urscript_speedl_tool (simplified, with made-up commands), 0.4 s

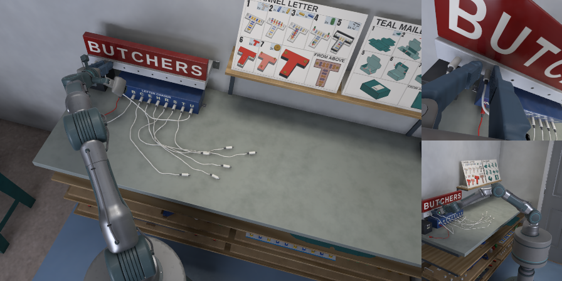R -370 1078 1121, 30 38 87, 95 -18 -25, 20. Base. Camera 1255, 6 82 57, 100 -7 0

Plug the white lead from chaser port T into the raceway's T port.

speedl(in_tool([0.013, 0.074, -0.097, -0.06, -0.01, 0.02]), a=5)
rq_move(198)
set_base([0.000, 0.000, 0.000])
